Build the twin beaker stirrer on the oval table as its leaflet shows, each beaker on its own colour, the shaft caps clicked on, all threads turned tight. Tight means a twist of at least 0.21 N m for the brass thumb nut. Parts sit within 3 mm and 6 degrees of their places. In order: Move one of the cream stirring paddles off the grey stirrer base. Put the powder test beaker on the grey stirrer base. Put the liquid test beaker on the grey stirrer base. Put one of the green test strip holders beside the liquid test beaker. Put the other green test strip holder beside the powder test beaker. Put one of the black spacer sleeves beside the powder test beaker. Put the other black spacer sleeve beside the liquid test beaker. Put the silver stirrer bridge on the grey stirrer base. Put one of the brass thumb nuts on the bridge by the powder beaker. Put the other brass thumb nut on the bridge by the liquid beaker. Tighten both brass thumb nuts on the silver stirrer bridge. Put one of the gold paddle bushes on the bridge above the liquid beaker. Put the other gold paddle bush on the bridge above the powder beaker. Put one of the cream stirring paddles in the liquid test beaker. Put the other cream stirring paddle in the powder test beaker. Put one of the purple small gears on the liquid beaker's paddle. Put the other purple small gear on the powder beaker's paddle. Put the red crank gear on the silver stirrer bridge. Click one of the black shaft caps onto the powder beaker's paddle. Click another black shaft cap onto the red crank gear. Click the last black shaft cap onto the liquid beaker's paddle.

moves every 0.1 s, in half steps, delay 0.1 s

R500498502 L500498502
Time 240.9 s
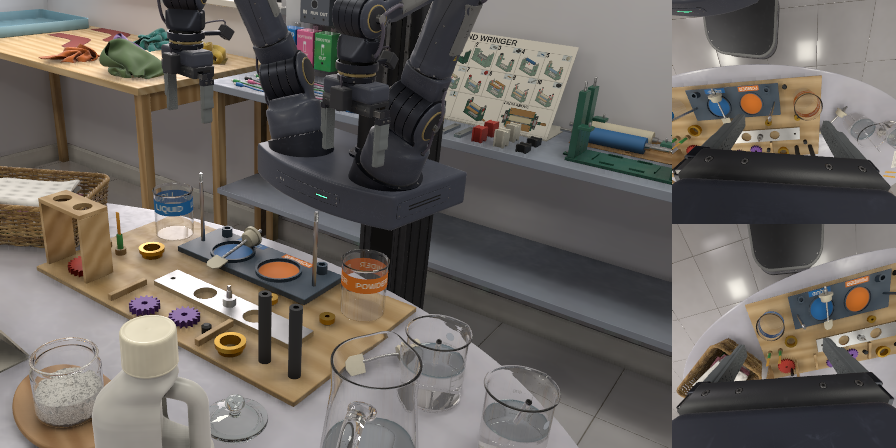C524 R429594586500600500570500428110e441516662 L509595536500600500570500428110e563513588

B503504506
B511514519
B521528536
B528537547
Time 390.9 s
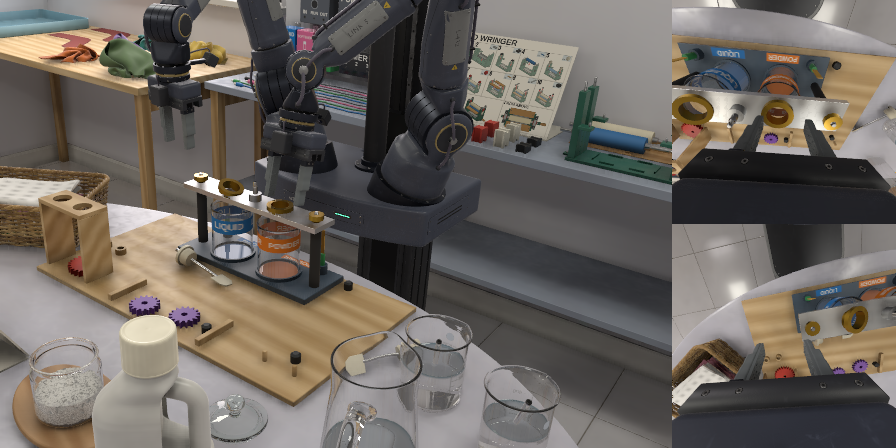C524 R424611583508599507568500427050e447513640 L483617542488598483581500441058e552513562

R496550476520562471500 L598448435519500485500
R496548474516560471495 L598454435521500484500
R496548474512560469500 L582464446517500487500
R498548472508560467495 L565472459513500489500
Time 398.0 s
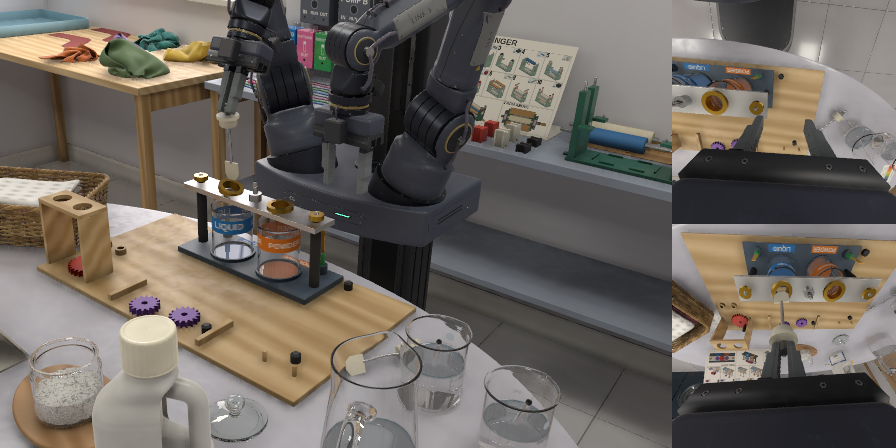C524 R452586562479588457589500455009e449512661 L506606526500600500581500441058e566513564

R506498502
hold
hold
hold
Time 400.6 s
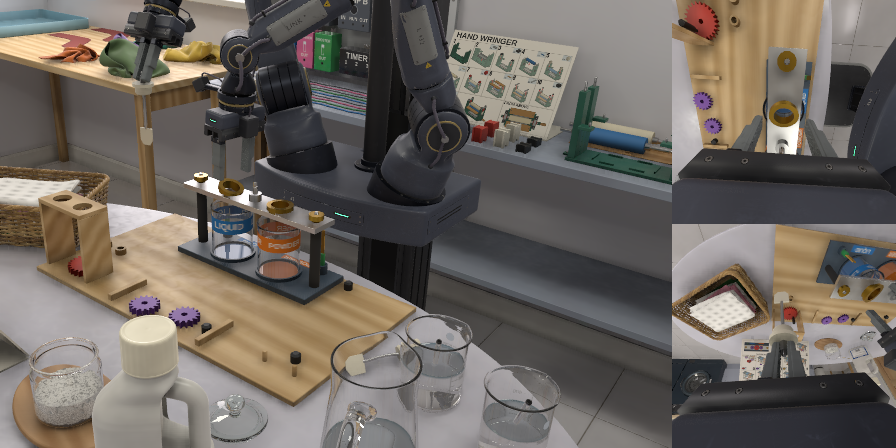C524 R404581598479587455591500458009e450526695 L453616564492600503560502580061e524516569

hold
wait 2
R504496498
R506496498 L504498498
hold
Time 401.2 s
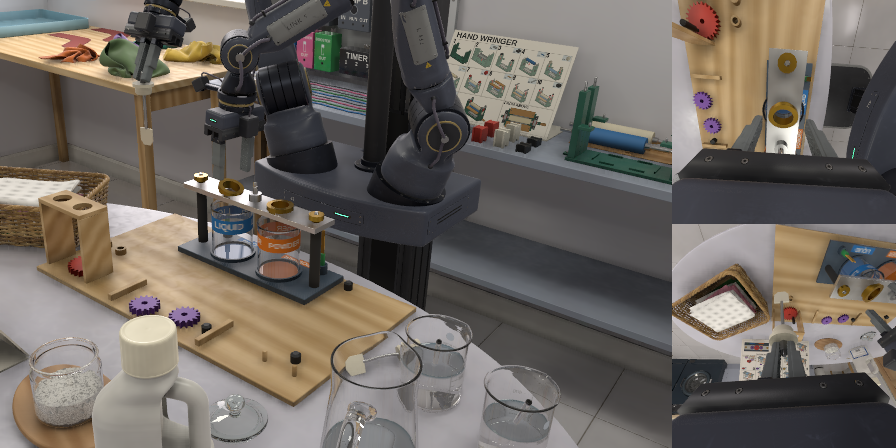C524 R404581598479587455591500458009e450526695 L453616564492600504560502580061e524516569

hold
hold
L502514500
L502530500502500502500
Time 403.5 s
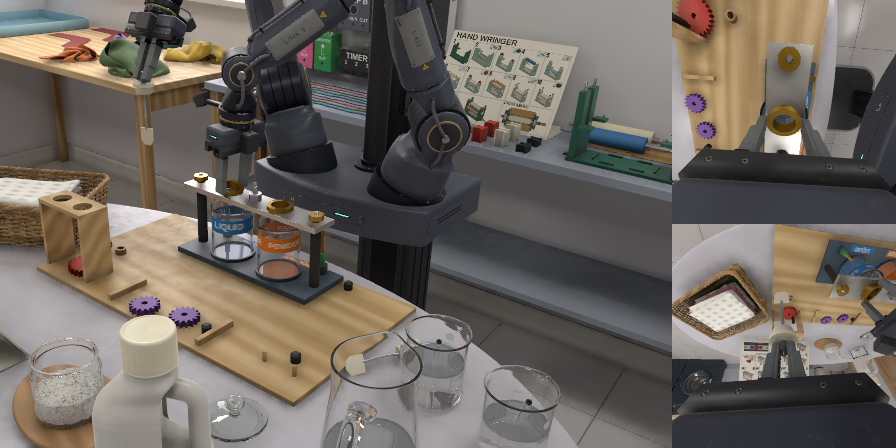C524 R404580598479587455591500458009e450526695 L453623564491600505560502580049e521518568

L506458500493500492500
L512458495484498479500
L517474491475498464500
L515496489473498462500
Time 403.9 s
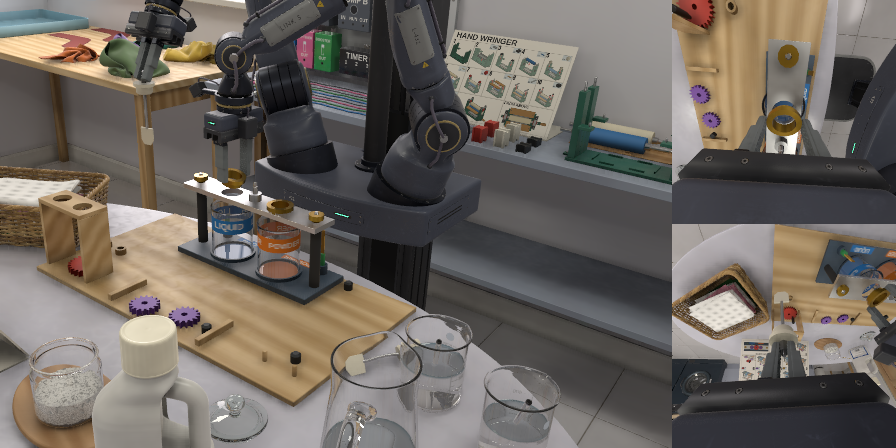C524 R404580598479587455591500458009e450526695 L455616563506600495560500580049e518518573

L511510491476498470500
L510512495487498483500
L506504500496500494500
hold
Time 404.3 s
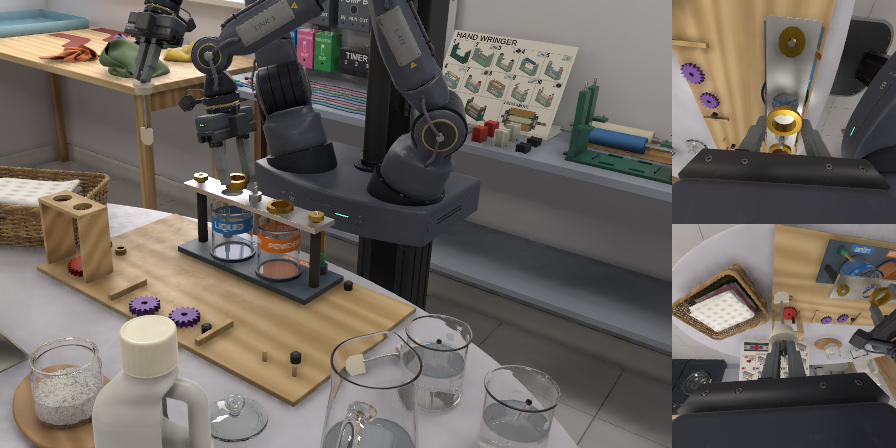C524 R404580598479587455591500458009e450526695 L456618561521597485559500581049e511521578

hold
L493506509510500493500
L485514513517500489500
L487516511515500491500
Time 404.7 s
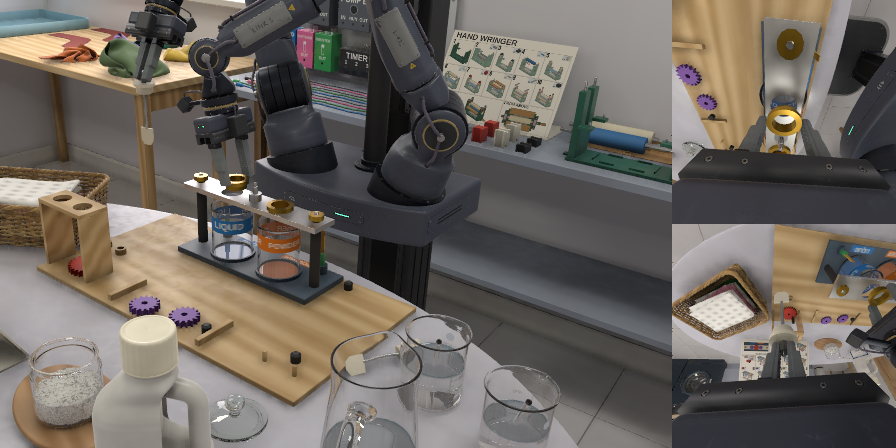C524 R404580598479587455591500458009e450526695 L455620563525596490559493580049e507523576

L496510504
L502504500
L502504498
L502504498498500500500
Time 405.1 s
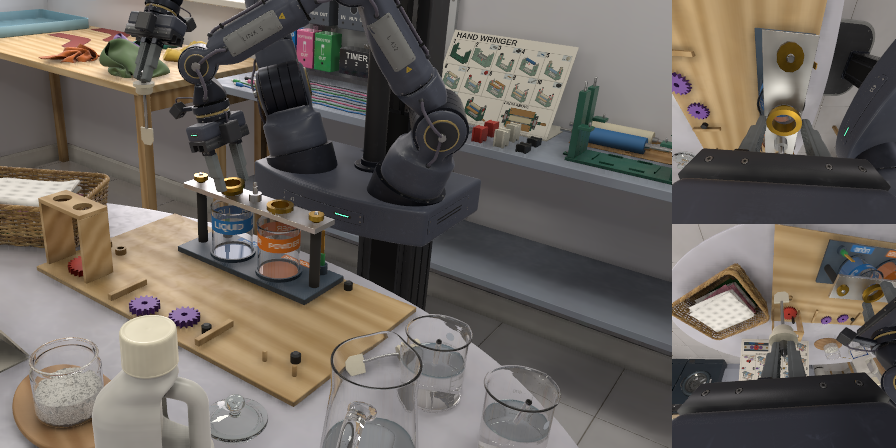C524 R404580598479587455591500458009e450526695 L454621563526596493559490580049e506525575

L502504498496500502500
L502502500492500507500
L504504502491500509500
L504506504490500507500
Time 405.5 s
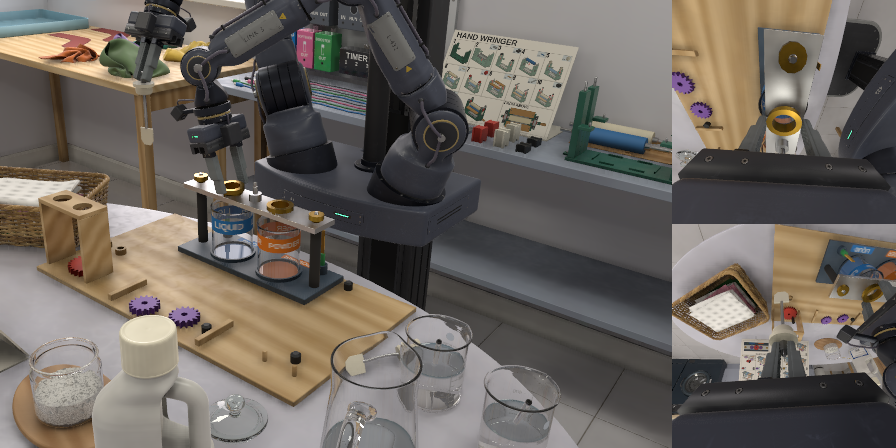C524 R404580598479587455591500458009e450526695 L454623563522597489559496581049e506524577

L502510502492500505500
R502498500 L502508502
L502502502498500502500
hold
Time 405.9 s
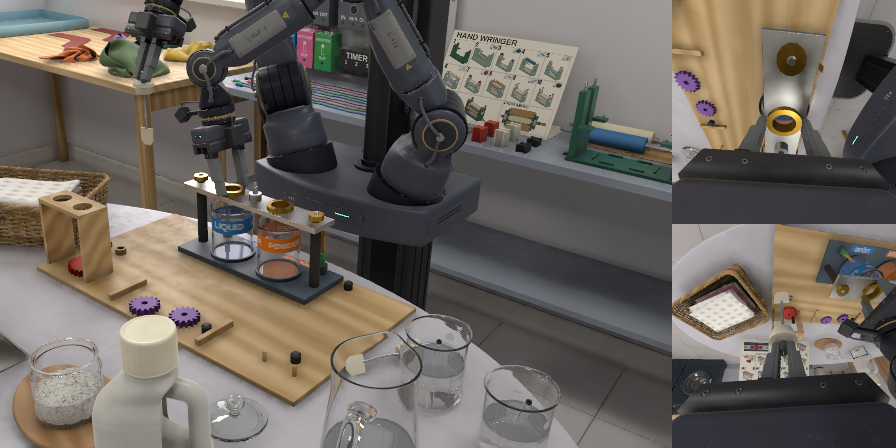C524 R404580598479587455591500458009e450525695 L454624563521597485559500581049e506523579

hold
L502502500500500500510
L502502500500500500509
hold
L502502500500500502500
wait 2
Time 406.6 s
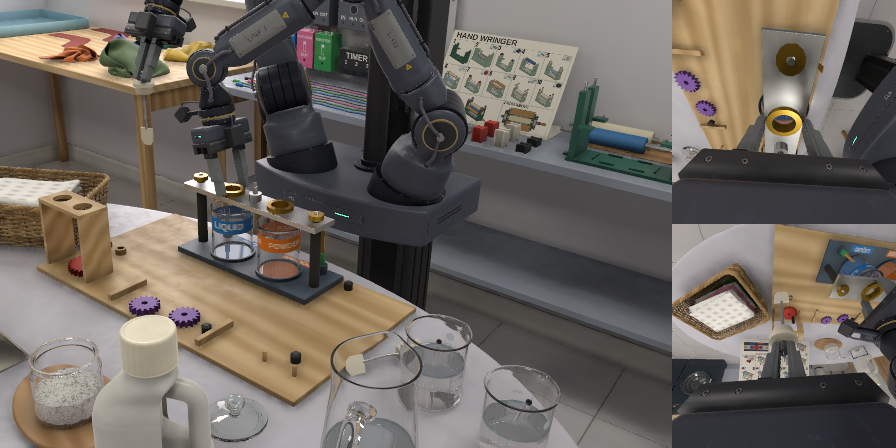C524 R404580598479587455591500458009e450525695 L454624563520597485559500581058e507523579

L504498498500502500500
L514480493500508500500
R506498498 L525458482502520502500
R525496484 L549448462506542506500
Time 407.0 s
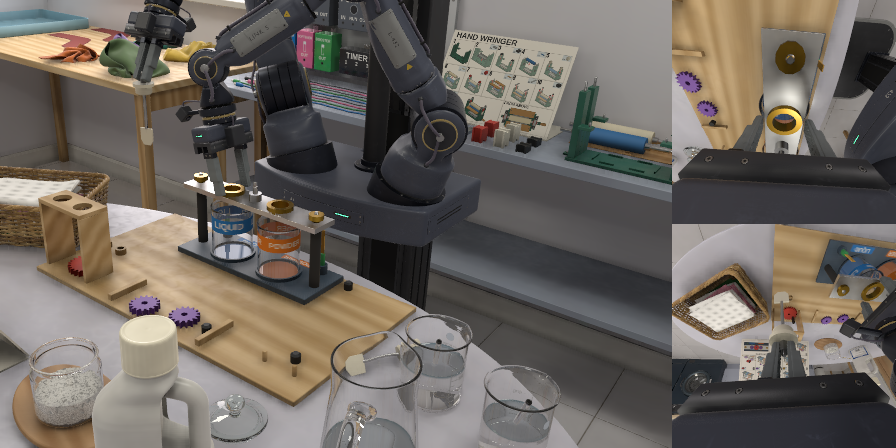C524 R404580598479587455591500458009e450525695 L455622562519597484562500578058e511521578

R548494469 L570450445509562507500
R573492449 L584458436509572507500
R588492438 L586466436510574505500
R596494433 L586476436512574503500
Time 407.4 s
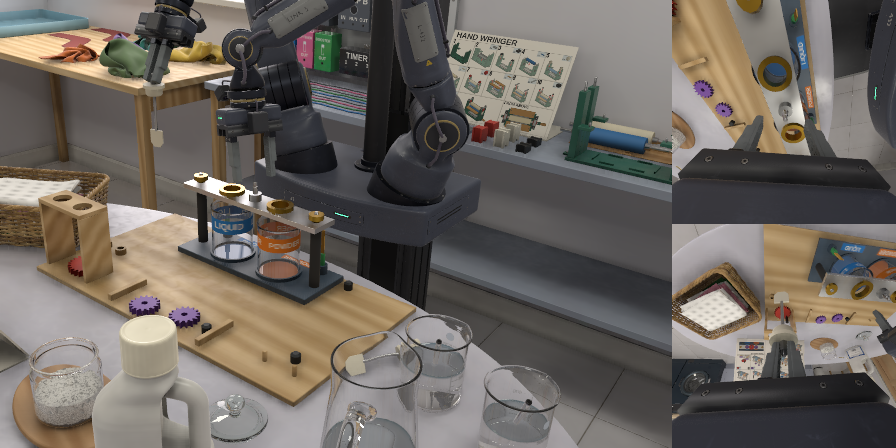C524 R415579590479587455590500457009e450523690 L469612551507598484590501544058e535513569

R595498431 L586482438512574501500
R593502431 L586484440510574499500
R594508433 L586486440510574499500
R594516435498498500500 L588486438512576497500
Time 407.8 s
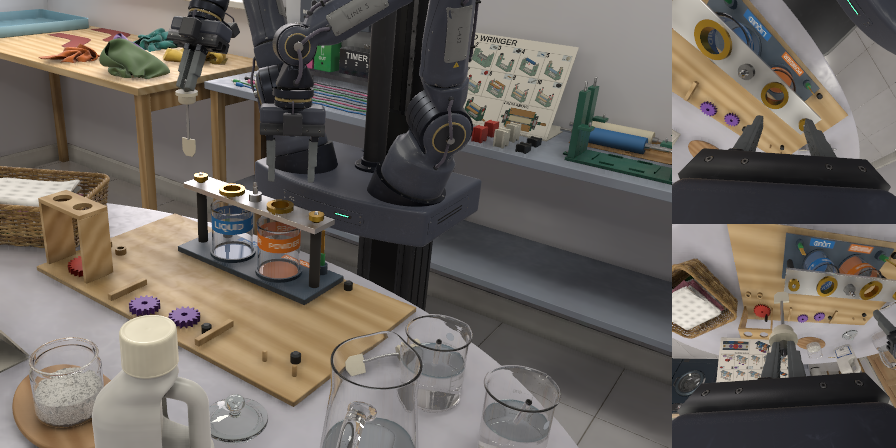C524 R434580576478587455590500457009e448517678 L487609538499600491600500492058e555512564

R590524437 L586486440512574495500
R571524449 L571488451508560495500
R552518464 L554492464506546496500
R529508482 L531494480504526496500
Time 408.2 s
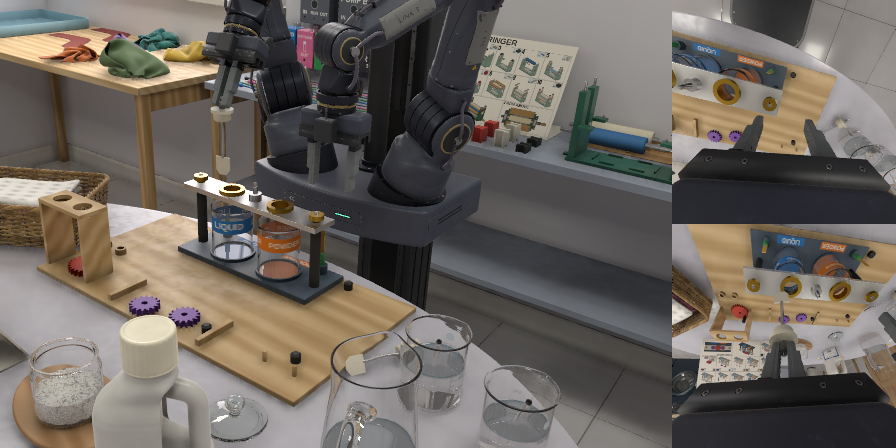C524 R451585564479586454591500458009e449513664 L503606527498600499585501447058e565513564

L512498495500510498500
R500498502
hold
hold
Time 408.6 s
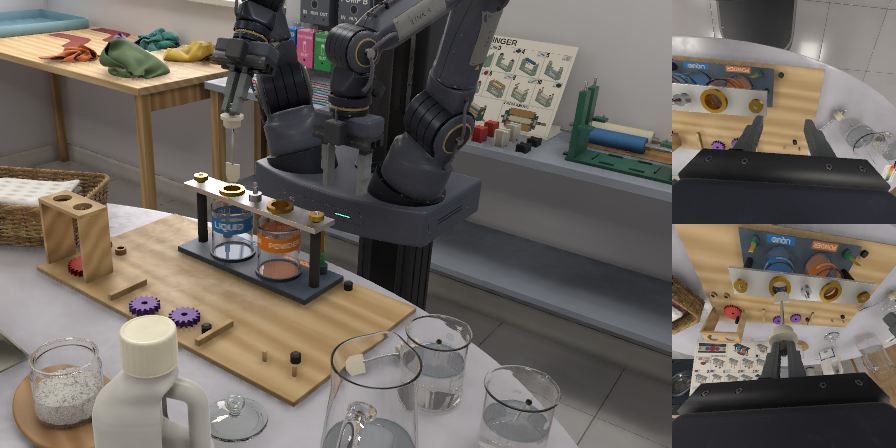C524 R453585562479586454591500458009e449513663 L506606525499600500580500441058e565513564

hold
L498498502
R498498504
hold
hold
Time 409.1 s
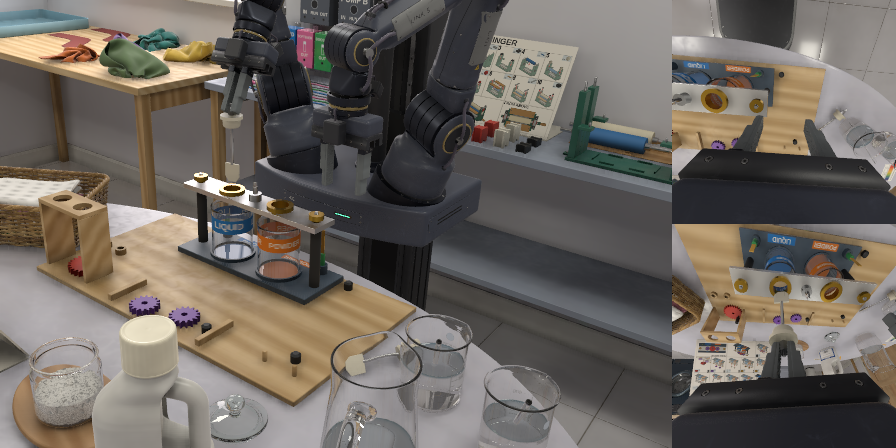C524 R453585563479586454591500458009e449513663 L506606525500600500581500441058e565513564

hold
R500508502
R502518502502502500500
R502518502
R500512502
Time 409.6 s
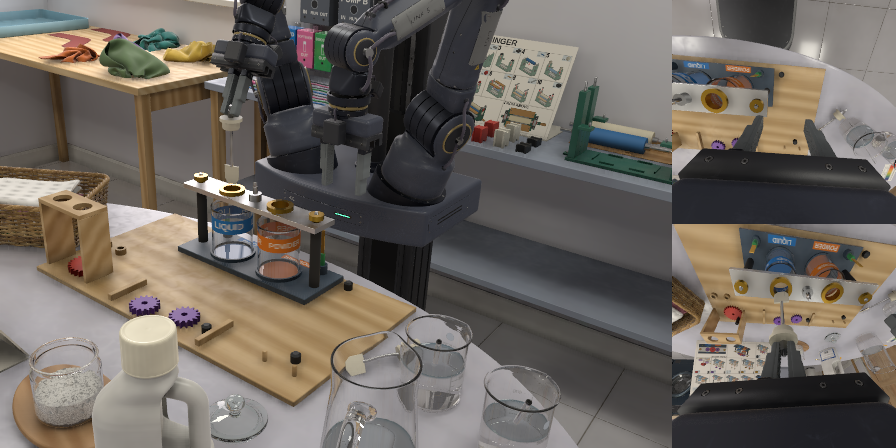C524 R453588563479587455590500457009e449512662 L506606525500600500581500441058e565513564

R500508502
R500512502
R502532502
R500554502
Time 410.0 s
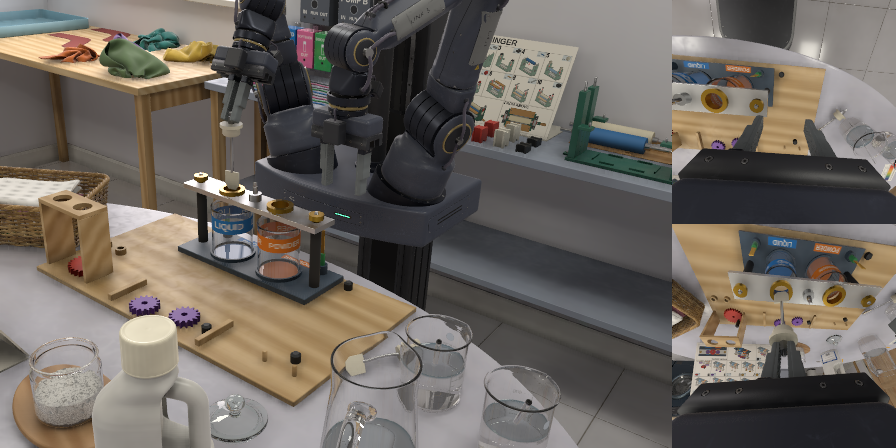C524 R453591563479587455590500457009e449512660 L506606525500600500581500441058e565513564

R500568502
R502576504
R502576504
R502572504e514494447
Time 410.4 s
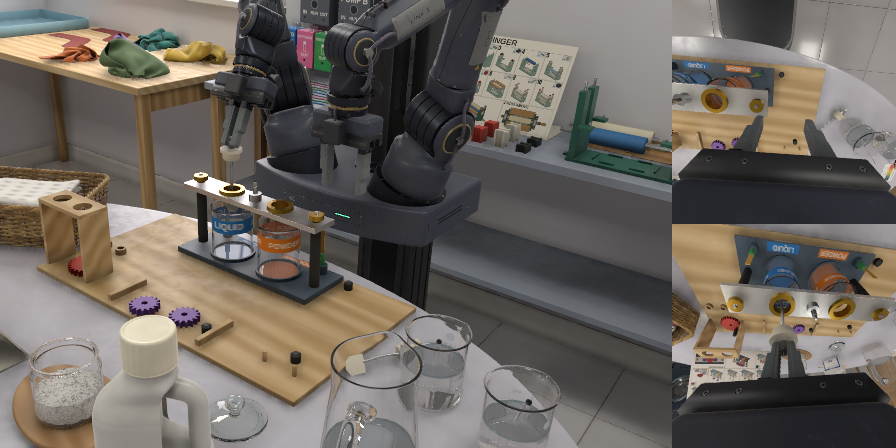C524 R453605563478587455590500457009e450511651 L506606525500600500581500441058e565513564

R502554502
R502532502
R500520504
R500518504
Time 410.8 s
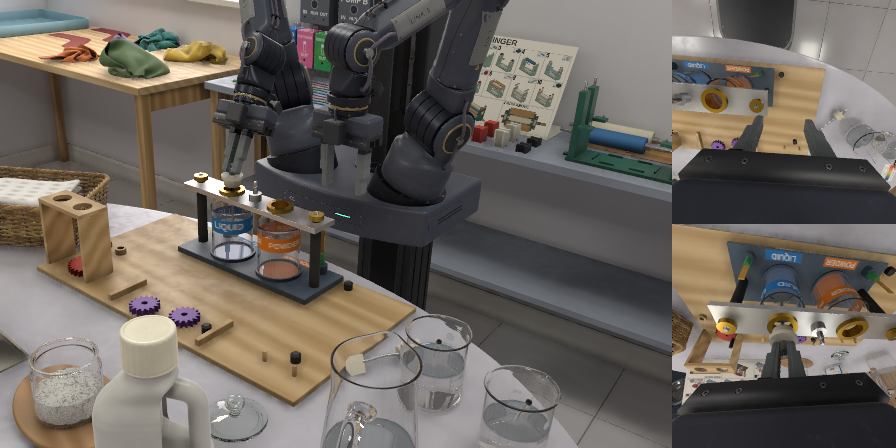C524 R453615563479587455590500457009e452511645 L506606525500600500581500441058e565513564

R500520502
R500522500
R500514502
hold
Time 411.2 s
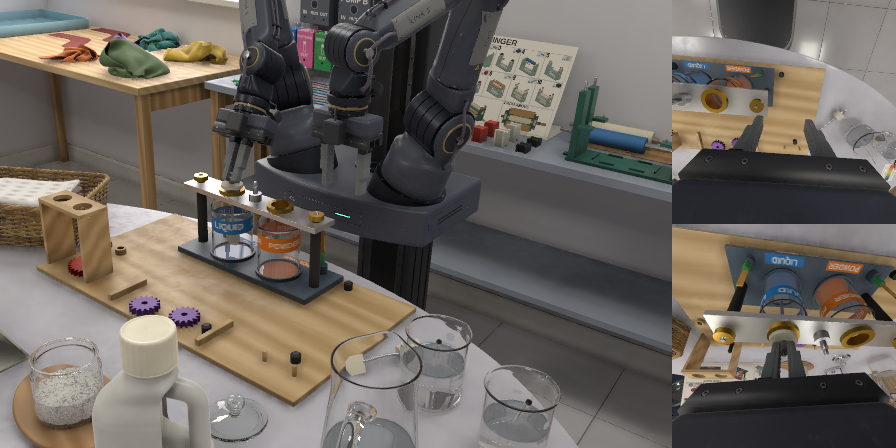C524 R453620563479587455590500457009e454511640 L506606525500600500581500441058e565513564

hold
R500502502500500500510
R500502502500500500508
hold
hold
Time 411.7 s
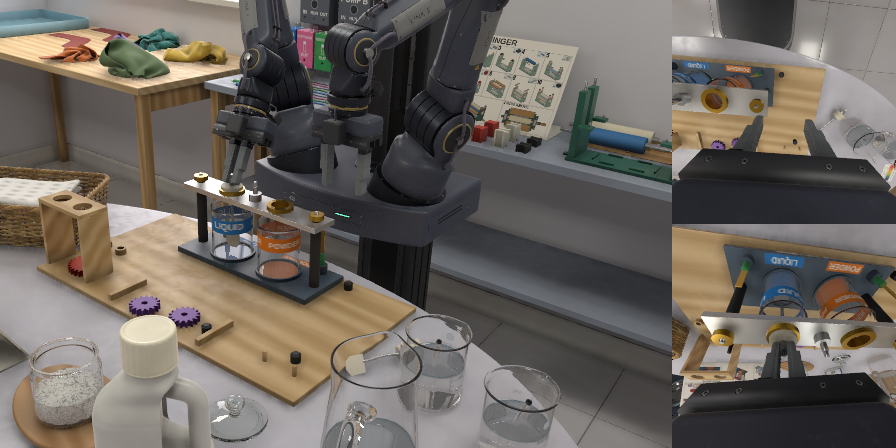C524 R453620563479587455591500457015e454511640 L506606525500600500581500441058e565513564

hold
hold
R500496502 L502500500502496500497
R498474504 L512512493510482499500
R491450511504504498500 L525526484518464499500
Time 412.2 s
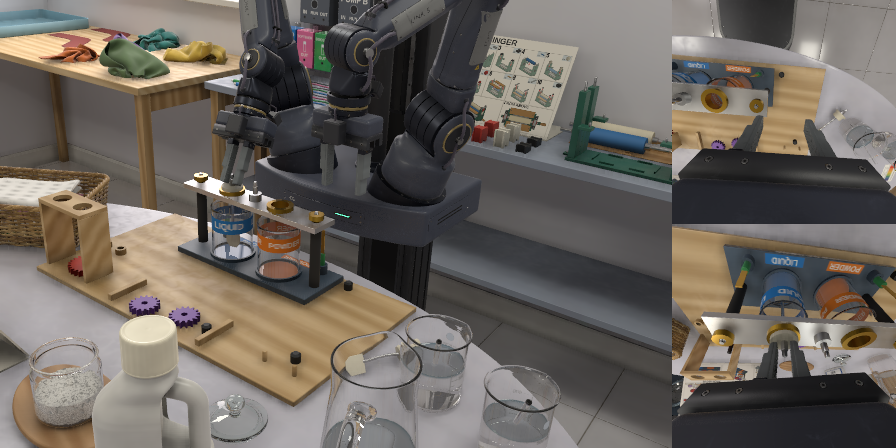C524 R452620563479587455590500457017e453511642 L506606525500600501582501443058e564513563

R464442535517508491500 L534538476526448500500
R436448559533514484500 L538544471530436502491
R415462580544518475500 L540548465532430506500
R408474591548520471500 L539550463533426510496
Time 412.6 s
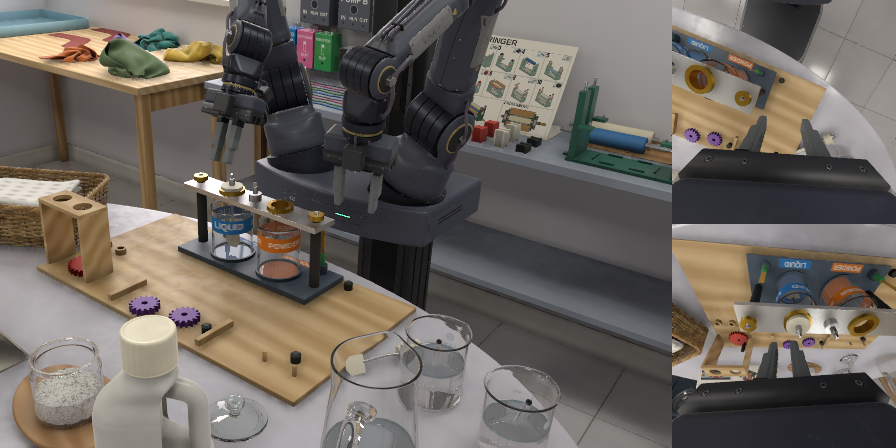C524 R445610569481592466588501452017e449511653 L512613520496599517596508472046e561515558

R420484584542518471500 L539548461531426514500
R437490567534514476500 L537546459529426518496
R463496541521508486500 L537546457526424522500
R483498517510504495500 L535548455524422524496
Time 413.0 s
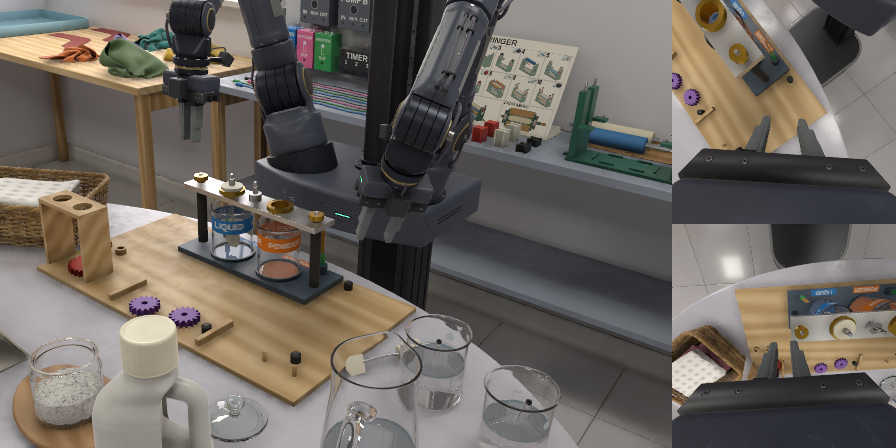C524 R428606586499600498581499442017e446512654 L521625511470590532592519535038e560521546

R498500506 L535548453520422527500
L535546449518424529495
R500500502 L536544447514422531500
L538544445510420531496
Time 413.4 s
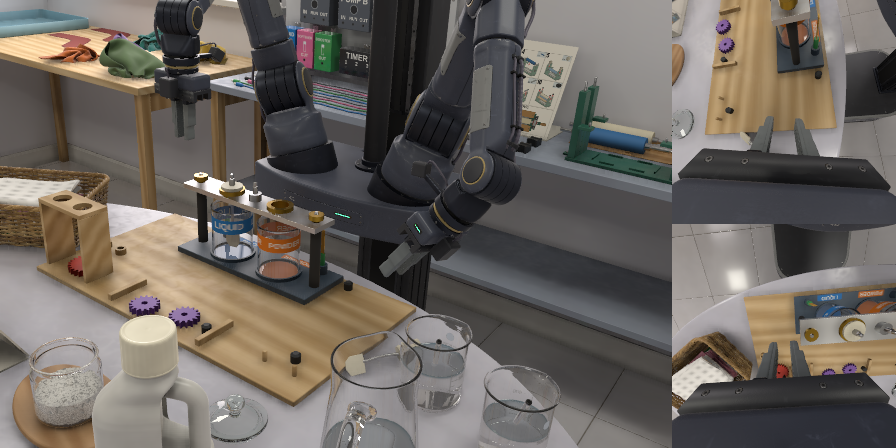C524 R427606586500600500581500441017e446512654 L528635501438577518555525580029e567528536

L540544443506418534500
L538544443502420534500
L537536451500432528500
L529528462497446520500
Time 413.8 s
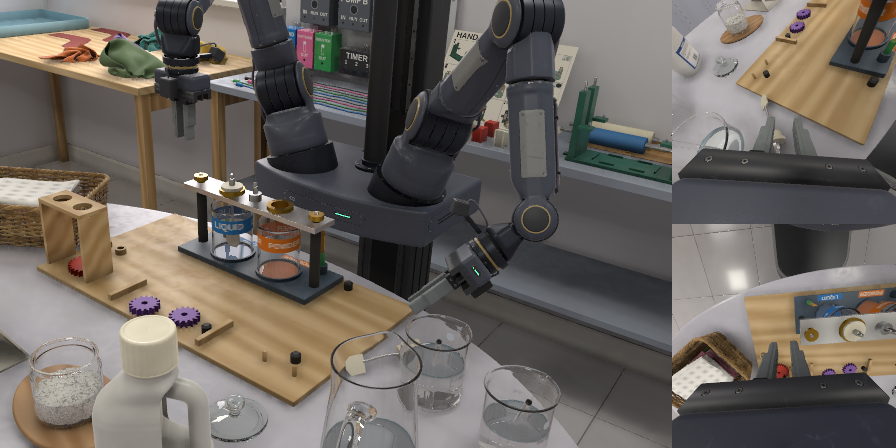C524 R427606586500600500581500441017e446512654 L537645489422560480496527596025e578538530

L517514479497468512500
L504504494498488504497
hold
hold
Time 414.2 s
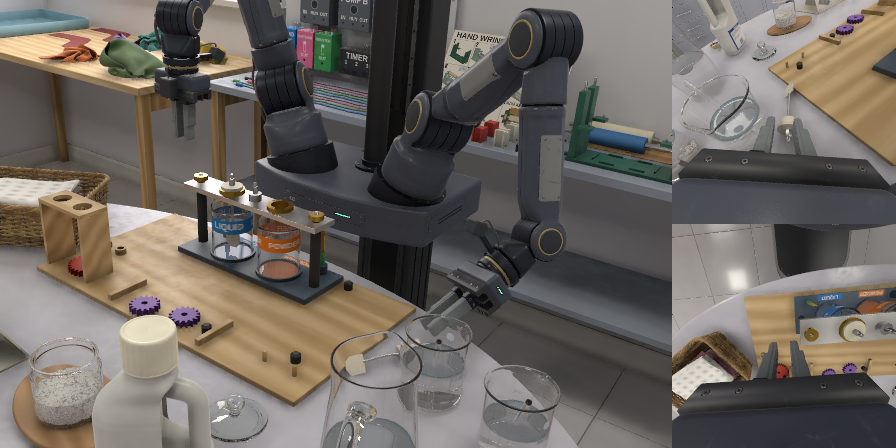C524 R427606586500600500581500441017e446512654 L540648485423554465475527593025e581541528

hold
hold
hold
L500512500496500498500
L498528498492500497500
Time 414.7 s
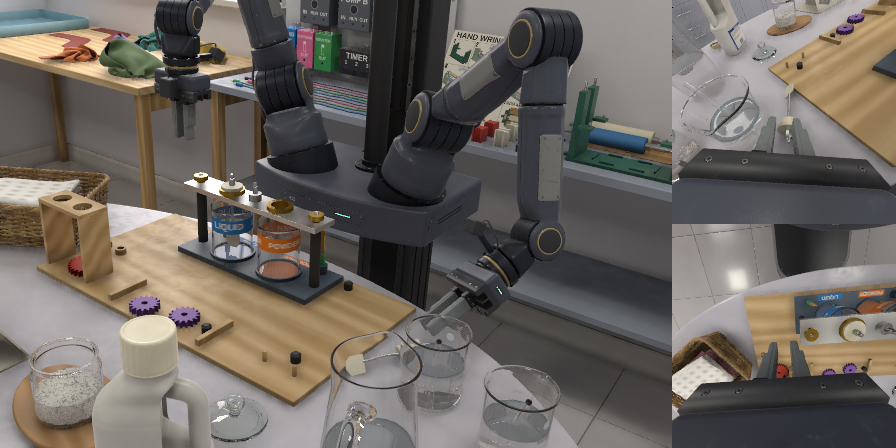C524 R427606586500600500581500441017e446512654 L540648485424554464476527593022e581542528

L498538500492502497500
L498538502
L500536502
L500532502
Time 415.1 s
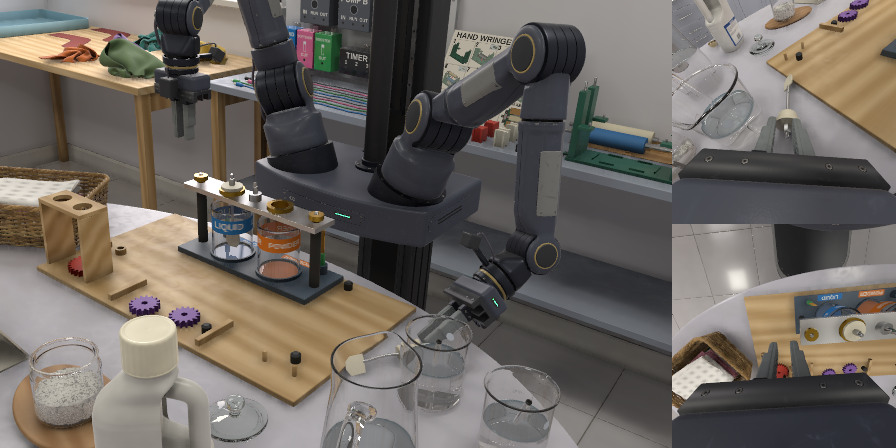C524 R427606586500600500581500441017e446512654 L539656484424554463477531592022e582549523

L500518502
L500506502
hold
L500498502500500500478
hold
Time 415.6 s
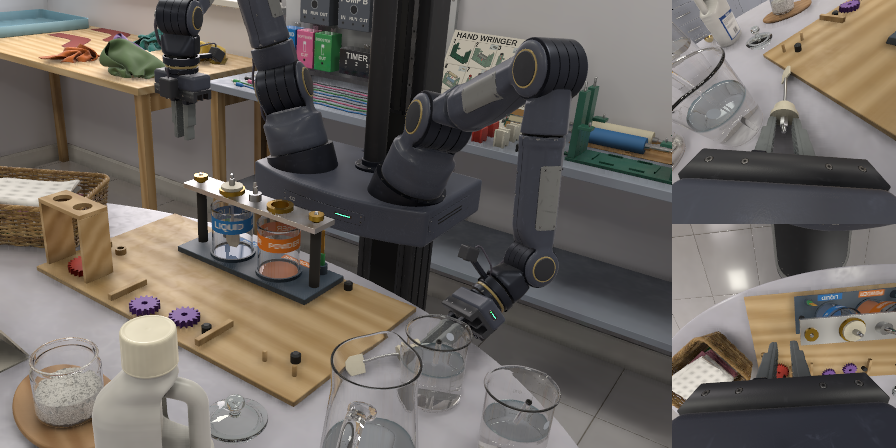C524 R427606586500600500581500441017e446512654 L539659484424554463477531592022e583551522

hold
hold
hold
hold
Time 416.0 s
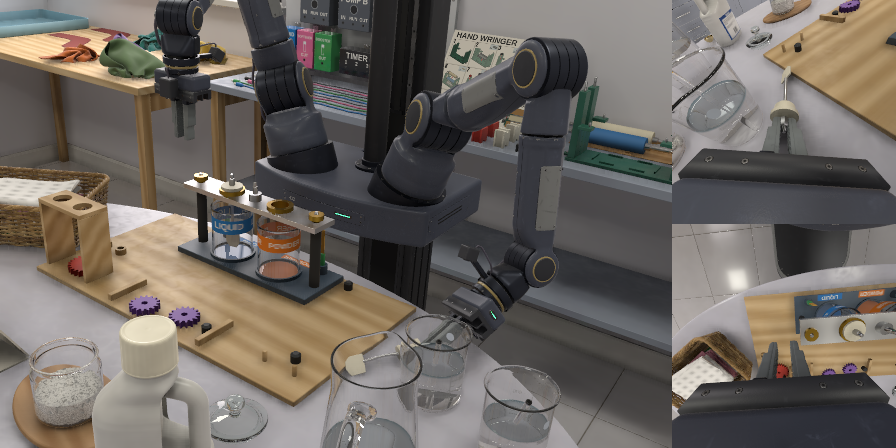C524 R427606586500600500581500441017e446512654 L539659484424554463477531592009e583551522

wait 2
L495470508500506496500
L489438515499514492500
L480406525499528486500
L472392534499540484500
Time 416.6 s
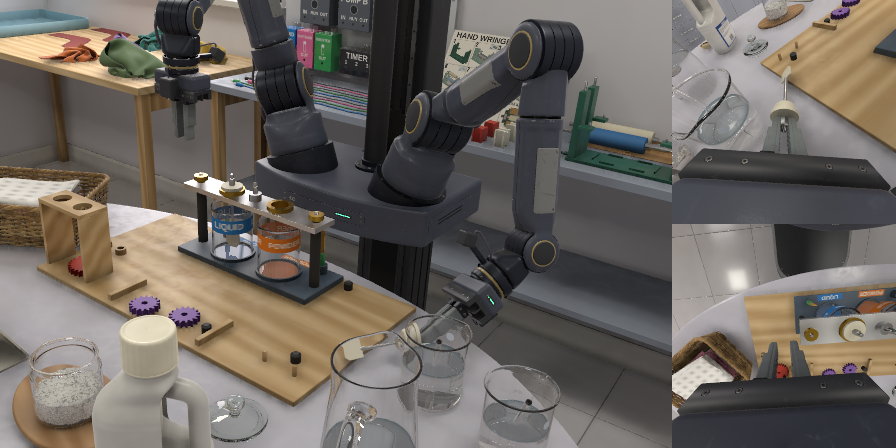C524 R427606586500600500581500441017e446512654 L538651486424557468485532593009e581545525

L471382538499544482500
L471378540497546480500
L471380540495546480500
L471380538495546480500
